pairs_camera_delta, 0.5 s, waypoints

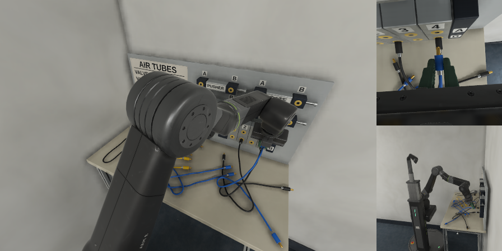R 307 79 658, 19 50 84, 89 27 -36, 13. Base. Head -63 37. Camera 1416, 0 -80 -60

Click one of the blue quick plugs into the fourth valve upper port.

position x=+8 y=-7 z=+12 rotation rx=+0.6 ry=-0.4 rz=-0.2 grip=-13 | base forward=+0 left=+0 turn_left=+0.0 | head pan=+0.1 tilt=+0.0
